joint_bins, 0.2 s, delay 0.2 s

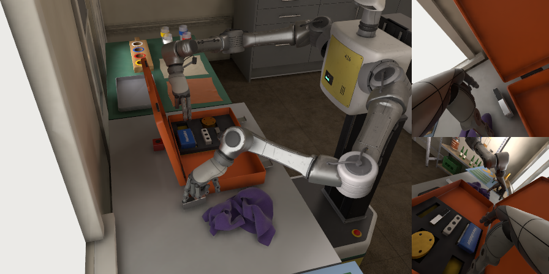R joints 69 38 -45 75 98 -80 -45, 728 -108 143, 0 0 -100, -1 100 0, 104, tips 9 -10 133, 26 112 135, 6 112 136, -11 43 71. L joints 54 56 -56 98 40 -72 68, 755 308 86, 3 0 -100, -98 -22 -3, 69, tips 9 7 133, 16 -110 135, 7 -47 80, -11 -43 71. Torso joints 663. Base. Camera 927 1069 938, -19 -76 -62, -97 24 0

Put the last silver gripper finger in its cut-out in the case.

128 128 128 128 128 128 128 255 128 128 128 128 128 128 128 128 128 128 128 128 128 119 125 119 123 131 128 170 128 128 128 128 128 128 128 128 128 128 128 128 128 128 128 128
